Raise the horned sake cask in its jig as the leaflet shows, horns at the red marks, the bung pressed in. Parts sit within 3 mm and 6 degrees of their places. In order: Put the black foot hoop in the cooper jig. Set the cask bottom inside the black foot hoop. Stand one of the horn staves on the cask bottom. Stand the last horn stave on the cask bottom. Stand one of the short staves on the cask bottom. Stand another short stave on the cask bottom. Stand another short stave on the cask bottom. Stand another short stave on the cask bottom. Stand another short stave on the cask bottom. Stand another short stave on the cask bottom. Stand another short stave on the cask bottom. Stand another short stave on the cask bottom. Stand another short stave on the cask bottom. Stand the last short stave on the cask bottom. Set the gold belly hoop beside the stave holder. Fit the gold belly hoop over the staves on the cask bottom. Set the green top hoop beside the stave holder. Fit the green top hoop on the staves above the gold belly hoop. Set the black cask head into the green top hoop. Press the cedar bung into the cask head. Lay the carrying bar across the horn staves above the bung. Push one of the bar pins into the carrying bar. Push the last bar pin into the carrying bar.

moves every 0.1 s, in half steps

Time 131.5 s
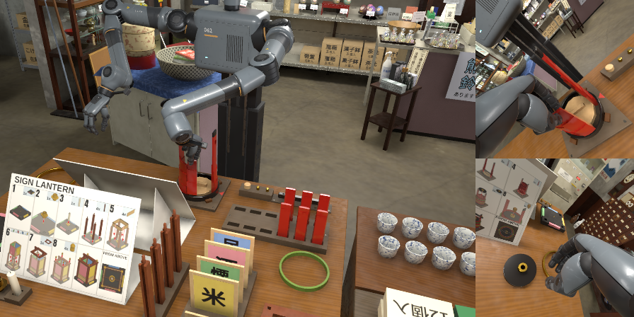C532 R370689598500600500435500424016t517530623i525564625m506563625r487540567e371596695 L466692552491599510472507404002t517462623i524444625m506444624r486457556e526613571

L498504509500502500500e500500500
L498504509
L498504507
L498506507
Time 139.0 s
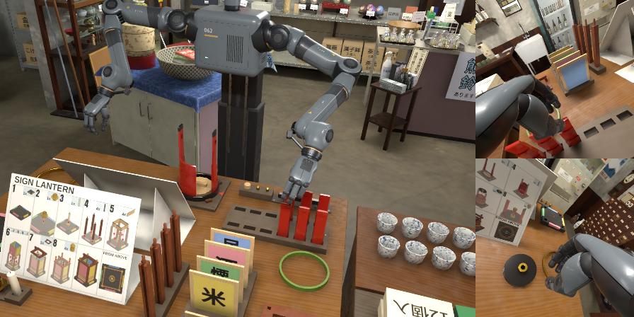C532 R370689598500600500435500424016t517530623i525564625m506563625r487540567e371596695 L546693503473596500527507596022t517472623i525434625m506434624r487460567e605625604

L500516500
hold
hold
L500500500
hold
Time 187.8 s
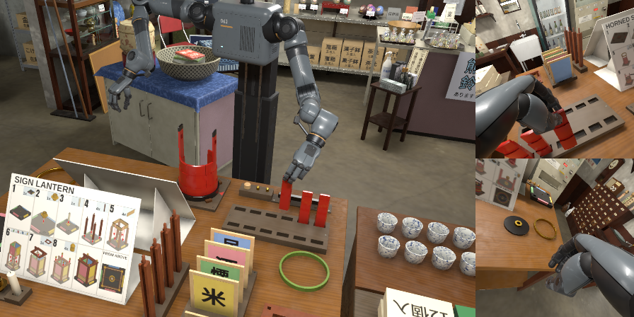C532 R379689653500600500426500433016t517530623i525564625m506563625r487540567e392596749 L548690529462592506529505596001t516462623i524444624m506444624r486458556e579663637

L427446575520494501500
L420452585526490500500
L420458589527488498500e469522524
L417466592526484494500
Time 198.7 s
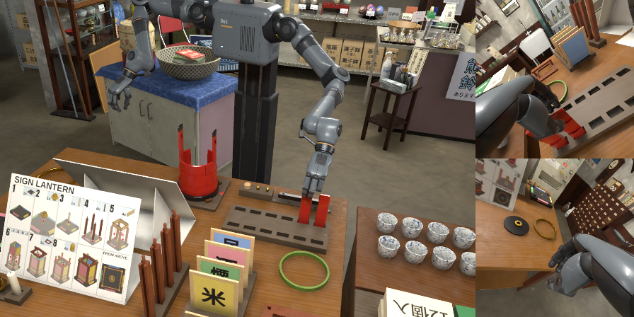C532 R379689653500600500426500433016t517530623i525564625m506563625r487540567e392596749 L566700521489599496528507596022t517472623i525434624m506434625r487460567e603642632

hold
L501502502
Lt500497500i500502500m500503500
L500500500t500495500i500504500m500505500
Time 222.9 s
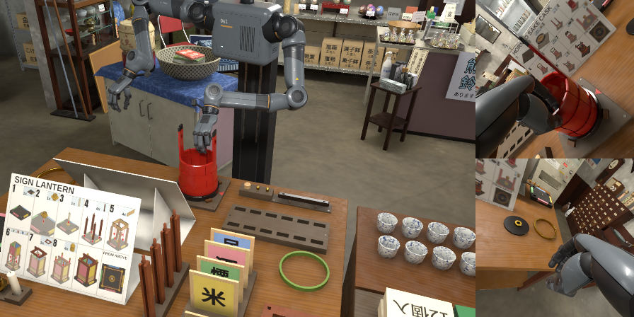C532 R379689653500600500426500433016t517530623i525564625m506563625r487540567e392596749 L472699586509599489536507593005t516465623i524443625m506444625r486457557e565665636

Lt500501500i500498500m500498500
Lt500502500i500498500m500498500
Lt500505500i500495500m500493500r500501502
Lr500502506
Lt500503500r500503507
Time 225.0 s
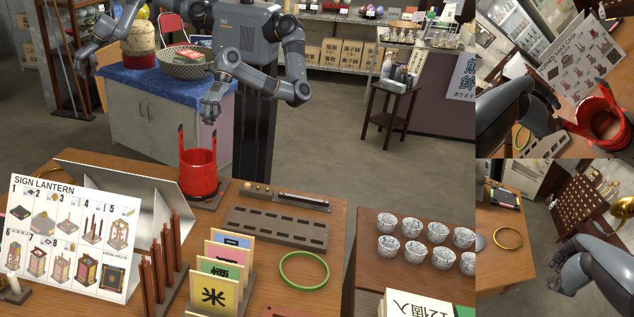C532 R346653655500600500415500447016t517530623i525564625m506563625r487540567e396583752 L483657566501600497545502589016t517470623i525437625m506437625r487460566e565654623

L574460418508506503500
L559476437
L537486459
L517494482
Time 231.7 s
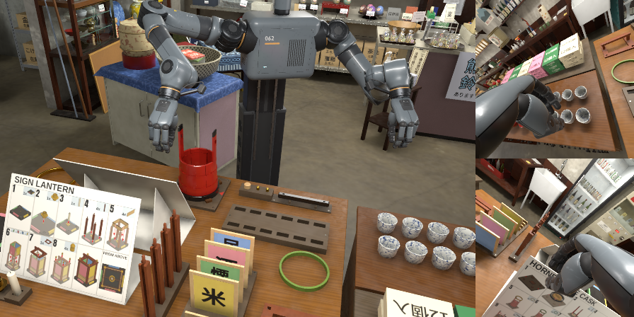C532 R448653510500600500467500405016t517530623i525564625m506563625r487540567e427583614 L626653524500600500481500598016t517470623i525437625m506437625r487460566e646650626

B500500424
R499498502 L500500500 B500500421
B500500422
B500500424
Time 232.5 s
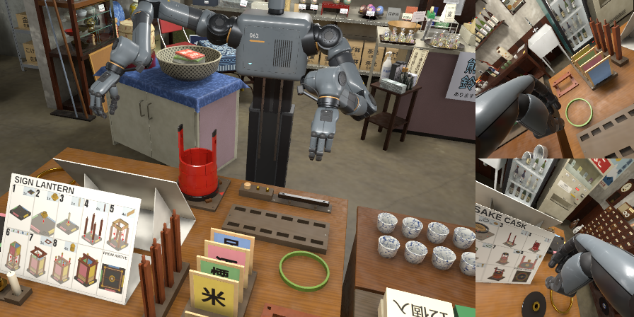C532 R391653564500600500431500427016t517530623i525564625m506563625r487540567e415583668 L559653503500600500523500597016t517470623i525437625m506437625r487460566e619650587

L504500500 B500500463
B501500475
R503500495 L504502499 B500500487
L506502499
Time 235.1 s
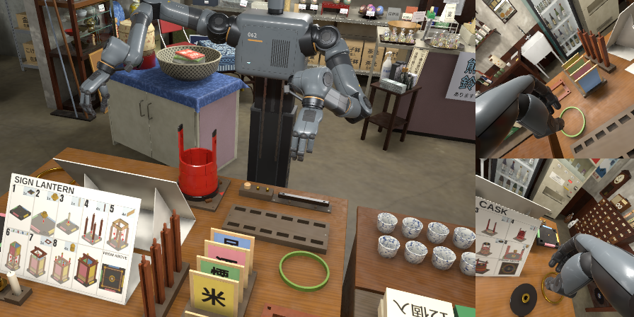C532 R379657571499600501428500431020t517528623i525565625m506565625r487540567e414587675 L550653502500600500529500596016t517470623i525437625m506437625r487460566e612650581

R413578480505480509500
R409586488504470512500
R413588503507462515500
R420590518508462517500
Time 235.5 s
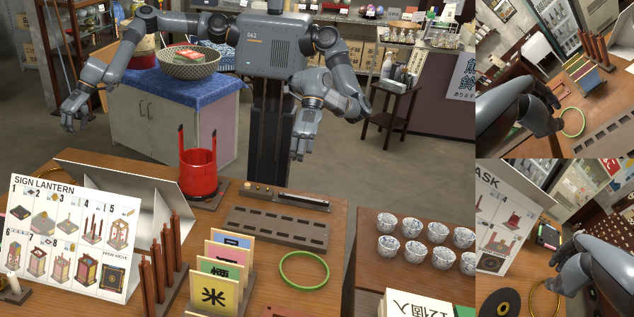C532 R359675569491600505444499417020t517528623i525565625m506565625r487540567e412599666 L549653502500600500529500596016t517470623i525437625m506437625r487460566e612650581

R426594535500474516500
R434594549493494513500
R444590562487522506500
R455584569479544496500
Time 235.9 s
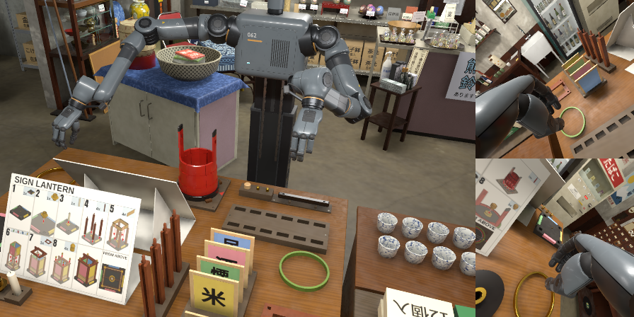C532 R345695578483599501448492415020t517528623i525565625m506565625r487540567e412609664 L549653502500600500529500596016t517470623i525437625m506437625r487460566e612650581

R467578572480554490500
R476570570484554487500
R483552552490538490500
R490534533493520495500
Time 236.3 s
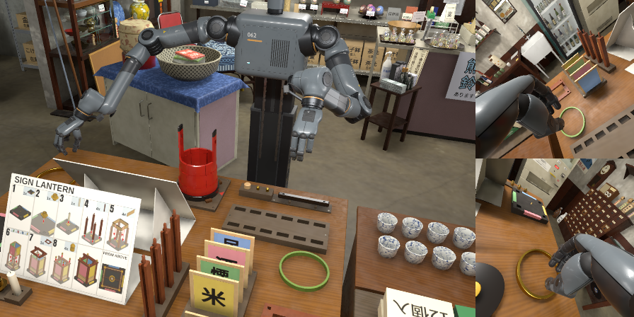C532 R340710592491599495421489439020t517528623i525565625m506565625r487540567e414621670 L549653502500600500529500596016t517470623i525437625m506437625r487460566e612650581

R497518515
hold
hold
hold
R500504500 L500504500
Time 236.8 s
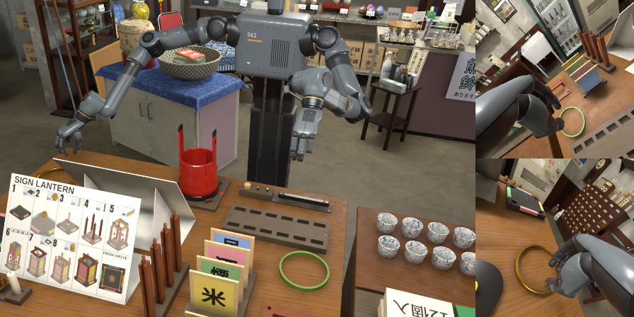C532 R339712594491599494419489442020t517528623i525565625m506565625r487540567e414623671 L549653502500600500529500596016t517470623i525437625m506437625r487460566e612650581

R500516500e499514498 L500516500e500518500
R500532500e499530498 L500534500e500536500
R500546500e499544498 L500546500e501544502
R500552500e502550496 L500550500e502544503
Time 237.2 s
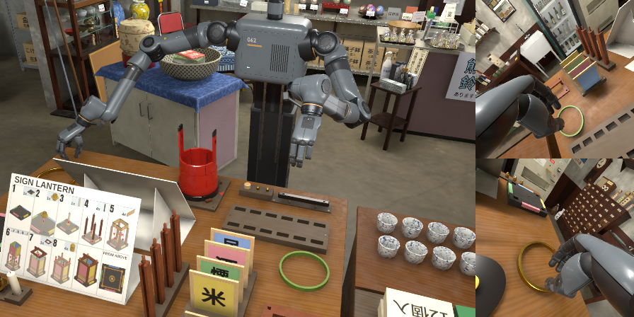C532 R339718594491599494419489442020t517528623i525565625m506565625r487540567e414629670 L549659502500600500529500596016t517470623i525437625m506437625r487460566e612656581

R500548500e502546499 L500548500e501544502
R500540500e500542500 L502542499e500544500
R500530500e498534504 L503530500e498540497
R500516503e498518504 L501516502e499524496
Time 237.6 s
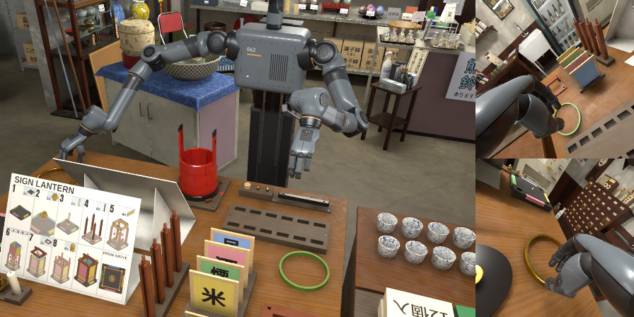C532 R339728594491599494419489442020t517528623i525565625m506565625r487540567e414638670 L550669502500600500529500596016t517470623i525437625m506437625r487460566e612666581

hold
L500498500
hold
R502500499
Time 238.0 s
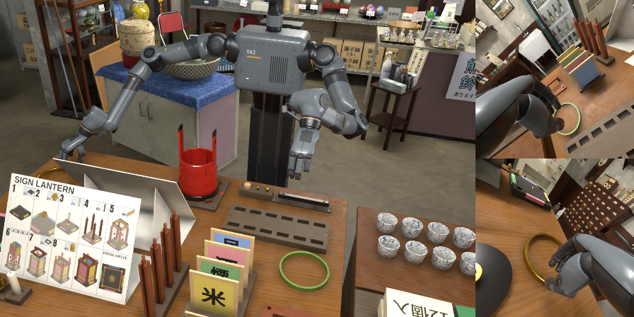C532 R339728594491599494419489442020t517528623i525565625m506565625r487540567e414639671 L550669502500600500529500596016t517470623i525437625m506437625r487460566e612666581

hold
R503508498
R507520499
R507530499
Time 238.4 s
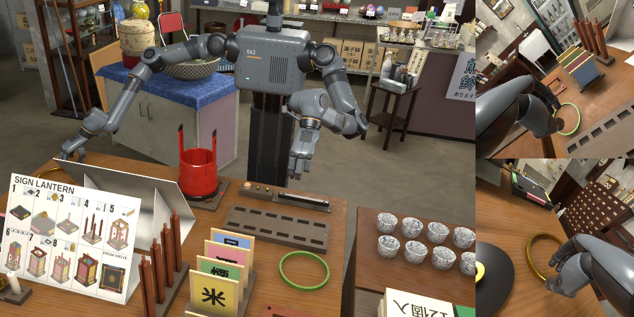C532 R340730594491599494419489442020t517528623i525565625m506565625r487540567e415640670 L550669502500600500529500596016t517470623i525437625m506437625r487460566e612666581

R503532500
R502526499
R500518500
hold
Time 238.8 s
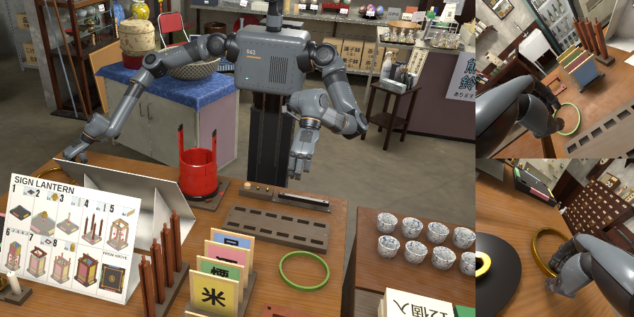C532 R340736594491599494419489442020t517528623i525565625m506565625r487540567e416645669 L550669502500600500529500596016t517470623i525437625m506437625r487460566e612666581

R500502500
hold
Rt500504500i499495500m500495500
Rt500505500i499494500
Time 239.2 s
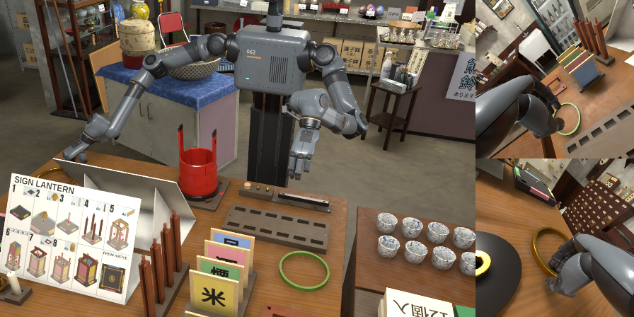C532 R340736594491599494419489442017t517530623i525563625m506563625r487540567e416646668 L550669502500600500529500596016t517470623i525437625m506437625r487460566e612666581

Ri499494500m500495500
Rt500504500i499493499m500494499
Rt500504500i499494500m500495500
Ri499494500m500495500
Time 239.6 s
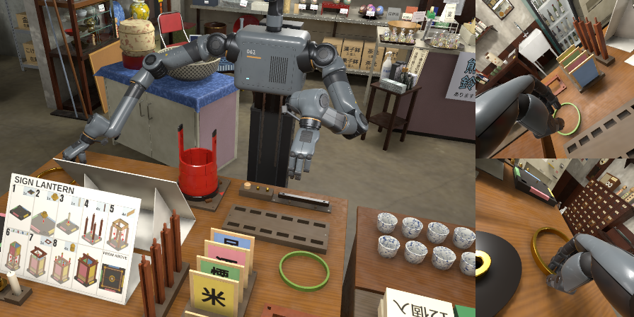C532 R340736594491599494419489442005t517534624i524556625m506556625r487540567e416646668 L550669502500600500529500596016t517470623i525437625m506437625r487460566e612666581

Ri500495500m500495500
Rt501509497i500494497m500496497r500500499
Rt503523490i499488494m500490494r500500497
Rt505535482i499483491m500486490
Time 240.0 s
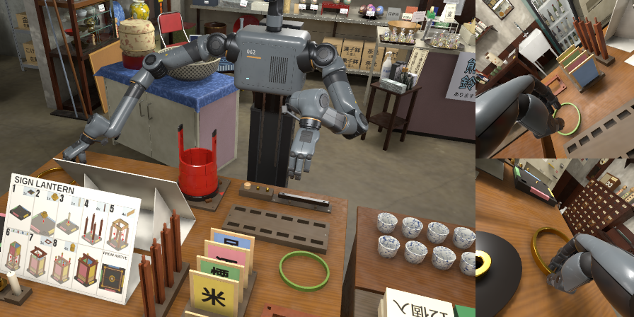C532 R340736594491599494419489442001t517536623i524554624m506554624r487540565e416646668 L550669502500600500529500596016t517470623i525437625m506437625r487460566e613666581

Rm500485491r500500497
Rt505533483i499482491r500500497
Rr500500497
Rm500484491r500500497
Rr500500497
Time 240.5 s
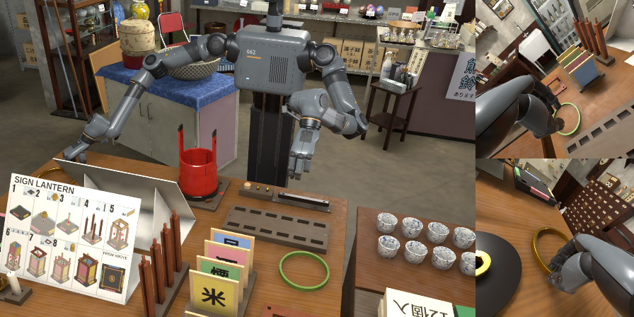C532 R340736594491599494419489442000t516537622i524554624m506554624r487540560e416646668 L550669502500600500529500596016t517470623i525437625m506437625r487460566e613666581

hold
Rr500501498
R501496502 L505500503
R501490502 L519502508
R502476499r500501499 L542506515
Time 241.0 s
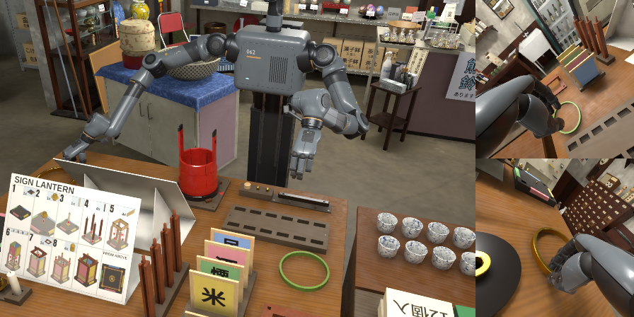C532 R341735594491599494419489442000t516538622i524554624m506555624r487541558e416645669 L552669503500600500529500596016t517470623i525437625m506437625r487460566e614667582

R506460498 L575510525
R516444495 L600514533
R539434485t506532484i498481491r500501499 L613516540
R563428473 L618516542
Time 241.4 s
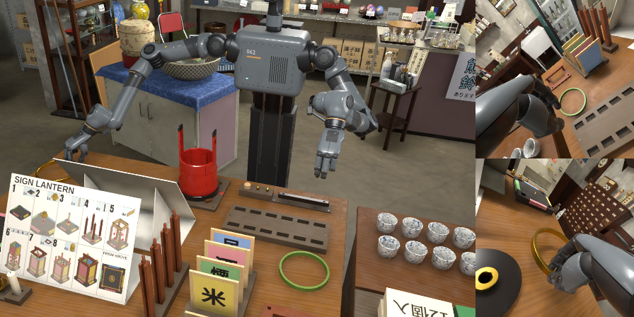C532 R346723591491599494419489442000t516537622i524554624m506555624r486542557e414636674 L574673510500600500529501596016t517470623i525437625m506437625r487460566e626670594

R582426466502498499500 L616516541
R594426461 L615516539
R600428459503496500500 L615516539502496499500
R603430457503496500500e498446501 L618516539502490499500
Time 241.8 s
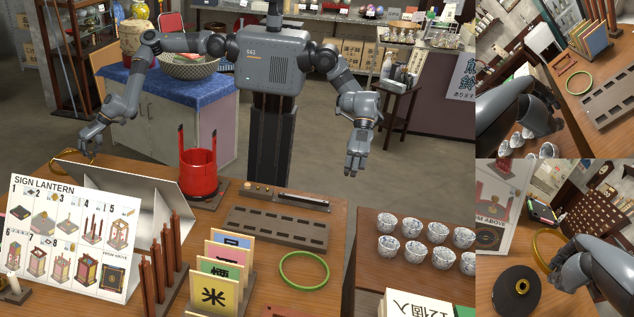C532 R367707583491599495420490440000t516537622i524554624m506555624r486543557e413624679 L599676519500600500527500596016t517470623i525437625m506437625r487460566e638672612

R605434458504496499500 L616516541500484500500
R606438457504494499500 L615516539500480500500e514510573
R609444457504494499500 L615518539502476499500
R611446456504492499500 L615516539502472499500
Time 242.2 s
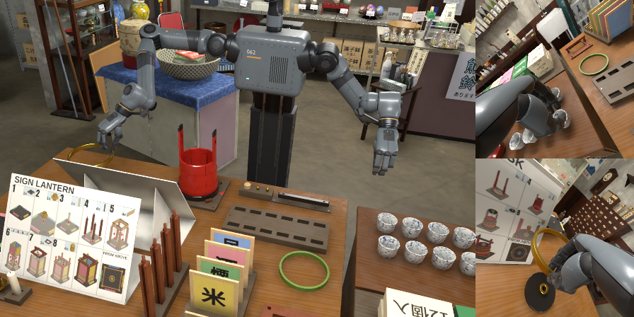C532 R390694573491600497423491437000t516537622i524554624m506554624r486543557e413617677 L625680528499600500512501599016t517470623i525437625m506437625r487460566e641673629

R612450455504490499500 L615516539502470499500
R613456456503486500500 L618516539502470499500
R615460458503482500500e496524462 L618516539500470497500
R617466458504478499500 L615516539500472497500
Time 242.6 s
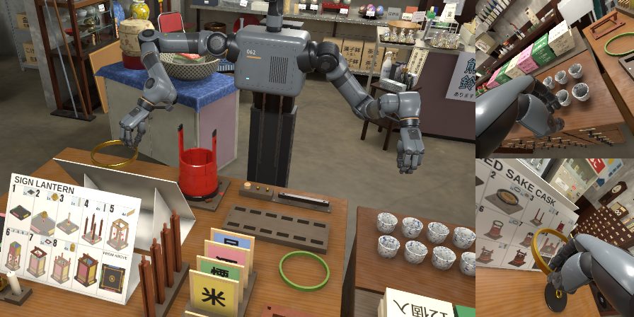C532 R414685564491600498430492429000t516538622i524554624m506554624r486543557e412622671 L650683536500600500489500599016t517470623i525437625m506437625r487460566e641674640

R619472460504476499500 L615518539500474500500
R619476460502474499500 L612518539500476500500
R620482459500474500500 L609516538502478499500
R623488462500474500500e512542432 L594512532500484497500
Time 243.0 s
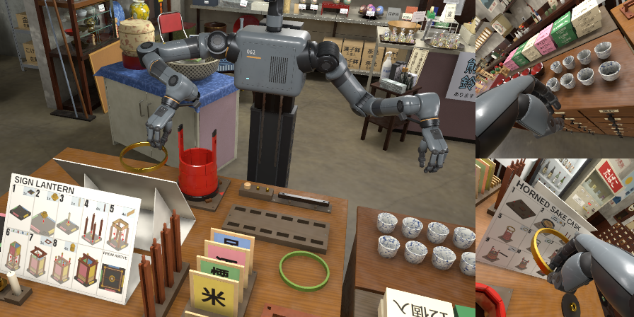C532 R441680555491600498445494416000t516538622i524554624m506554624r486543557e413631659 L674687545499600500473500596016t517470623i525437625m506437625r487460566e642673646

R623494462499472498500e517538431 L567508524500490497500
R622500465498472497500e524540430 L538506513
R622508467498472497500e529542431 L515502506500498500500
R620514469495472497500e535540434
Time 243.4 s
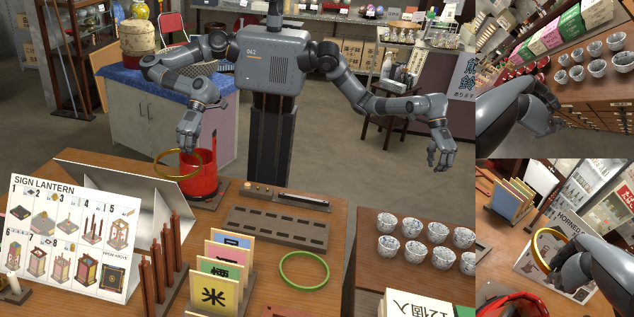C532 R468681547493600495464493407000t516538622i524554624m506554624r486543557e418640643 L682688547500600500469500595016t517470623i525437625m506437625r487460566e642672647

R619522470495472497500e538542439
R620530474493474498500e544540440
R619540477493474498500e548540444
R618546478492476496500e551540452
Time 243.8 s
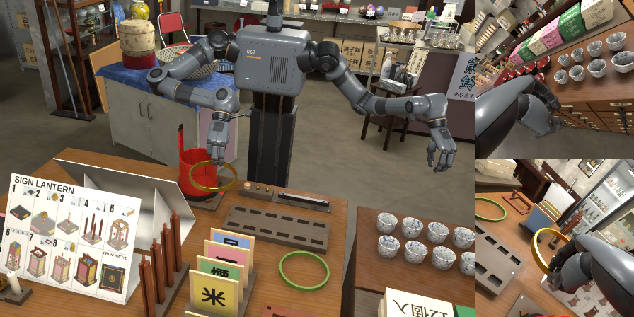C532 R494688542496599490483489402000t516538622i524554624m506554624r486543557e427649630 L681688547500600500469500595016t517470623i525437625m506437625r487460566e642672647

R613554482492476496500e553540458
R608562486492478496500e556540464
R602572491493478498500
R597580494493480498500
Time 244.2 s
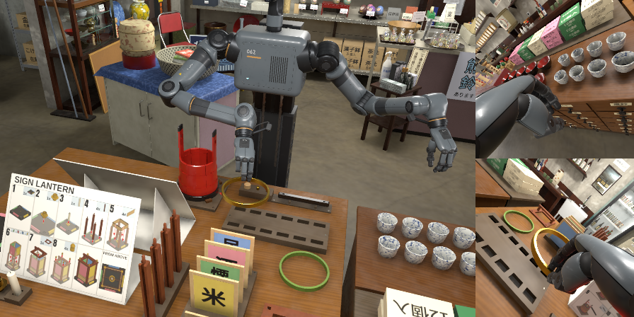C532 R517702538499599485500485401000t516538622i524555624m506554624r486543557e440657621 L681688547500600500469500595016t517470623i525437625m506437625r487460566e642672647

R591586499495482497500
R578586502496484498500
R555578502497490500500e542528495
R532564502499494498500
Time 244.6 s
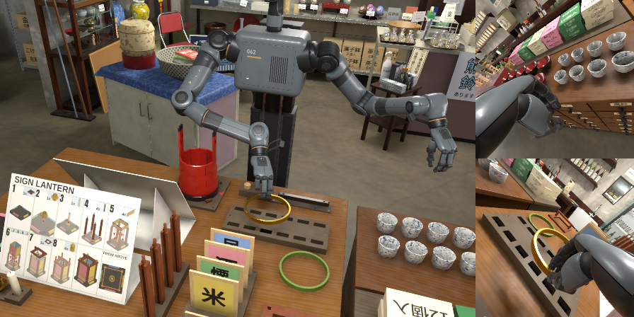C532 R533719539501598483509483402000t516538622i524555624m506554624r486543557e452665618 L682688547500600500469500595016t517470623i525437625m506437625r487460566e642672647

R511544501
R500526503
L500498500
hold
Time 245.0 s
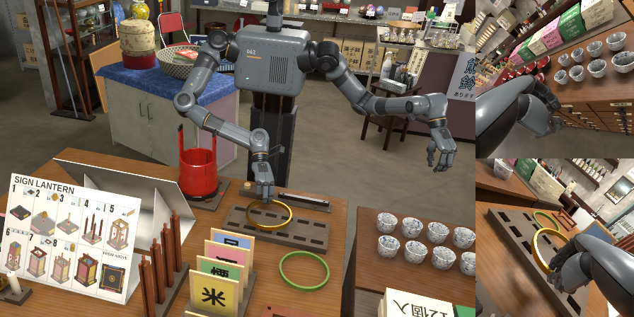C532 R534724539502598482510482402000t517538622i524555624m506554624r486543557e454668619 L681688547500600500469500595016t517470623i525437625m506437625r487460566e642672647

hold
hold
R500500500
R500502500
R500506500
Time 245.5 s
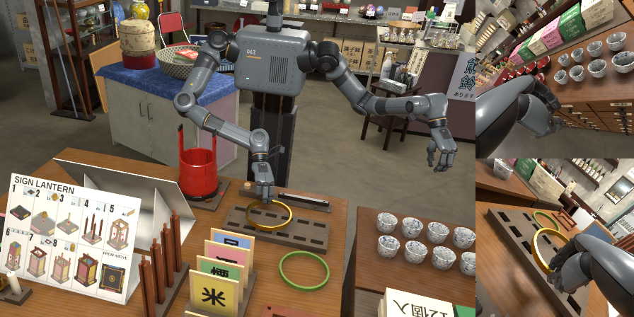C532 R534725539502598482510482402000t517538622i524555624m506554624r486543557e454668619 L682688547500600500469500595016t517470623i525437625m506437625r487460566e642672647

R500508500
R500510500503500500500
R499510498
R500510497
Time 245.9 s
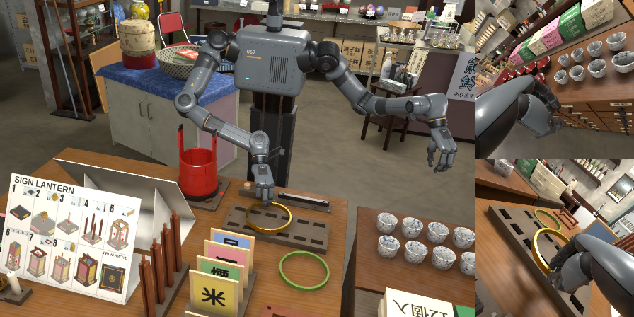C532 R534727539502599484510484402000t517538622i524555624m506554624r486543557e455668619 L682688547500600500469500595016t517470623i525437625m506437625r487460566e642672647

R500510500
R500510500502500499500
R499510498503500500500
R499510498
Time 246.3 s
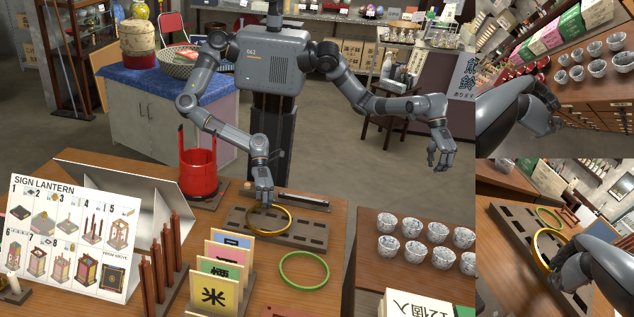C532 R534729538502599485510485402000t517538622i524555624m506554624r486543557e455669619 L682688547500600500469500595016t517470623i525437625m506437625r487460566e642672647

R500510500
R500510500
R500510500503500500500
R500508500
